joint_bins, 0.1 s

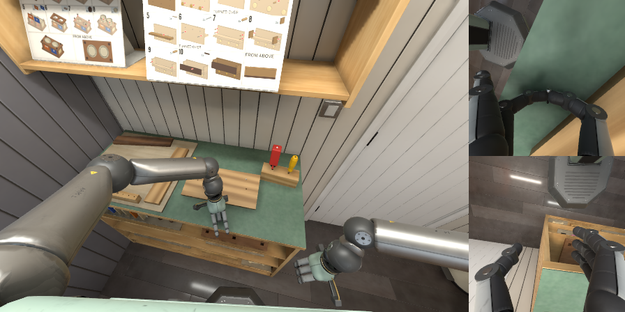R joints 51 66 -99 129 -61 -39 48, 257 -279 902, -1 1 -100, -9 100 1, 83, tips 0 -51 146, 23 50 147, 0 50 147, -23 50 147. L joints 68 20 -104 79 -65 -12 -14, 476 93 862, -7 -2 -100, 95 30 -8, 0, tips 0 11 128, 23 -92 138, 0 -5 130, -23 -93 137. Torso joints 915. Base. Head 2 47. Camera 134 2 1641, 68 3 -73, 4 -100 0

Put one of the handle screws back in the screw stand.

128 128 128 128 128 128 128 168 128 128 128 128 128 128 128 128 128 128 128 128 129 129 129 130 126 128 129 1 128 128 128 128 128 128 128 128 128 128 128 128 128 128 128 128 128 128
